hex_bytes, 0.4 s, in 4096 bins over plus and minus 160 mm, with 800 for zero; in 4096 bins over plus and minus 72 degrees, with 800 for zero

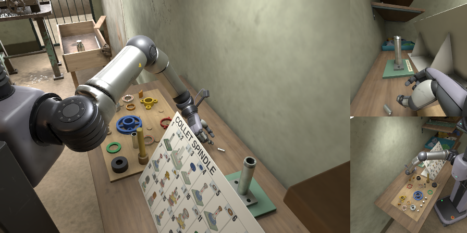R 129 649 677, 70 70 -15, -21 0 -98, 15, tips 12 20 104, 13 59 106, 6 37 62, -9 34 55. Base. Camera 730, -1 62 78, 100 1 0

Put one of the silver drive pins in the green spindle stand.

7D381C82E7E880A823CF0800800800800800800800800800800800800800800800
